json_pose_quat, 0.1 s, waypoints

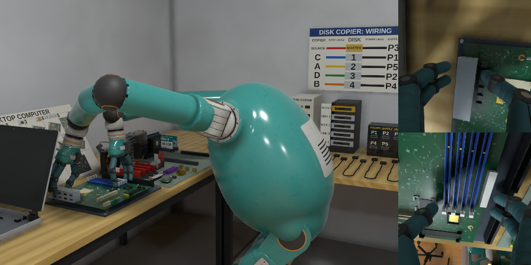R 437 187 36, -10 3 -99, 10 -99 -4, 79, tips 0 -48 145, 12 50 147, -12 46 147. L 546 376 52, 27 16 -95, -4 -98 -18, 44, tips 0 33 146, 12 -28 147, -12 -28 147. Base. Camera -416 1470 500, 39 -90 -19, -92 -40 -1
{"right": {"position": [0.437, 0.187, 0.036], "rotation": [0.016, -0.997, -0.051, 0.051], "gripper": 0.079, "thumb": [0.000, -0.048, 0.145], "index": [0.012, 0.050, 0.147], "middle": [-0.012, 0.046, 0.147]}, "left": {"position": [0.546, 0.376, 0.052], "rotation": [0.086, -0.987, 0.033, -0.133], "gripper": 0.044, "thumb": [0.000, 0.033, 0.146], "index": [0.012, -0.028, 0.147], "middle": [-0.012, -0.028, 0.147]}, "base": [0.000, 0.000, 0.000]}

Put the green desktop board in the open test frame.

{"right": {"position": [0.438, 0.185, 0.057], "rotation": [0.015, -0.997, -0.051, 0.051], "gripper": 0.081, "index": [0.012, 0.053, 0.147], "middle": [-0.012, 0.047, 0.147]}, "left": {"position": [0.535, 0.352, 0.082], "rotation": [0.079, -0.988, -0.019, -0.130], "gripper": 0.041, "thumb": [0.000, 0.029, 0.146]}}
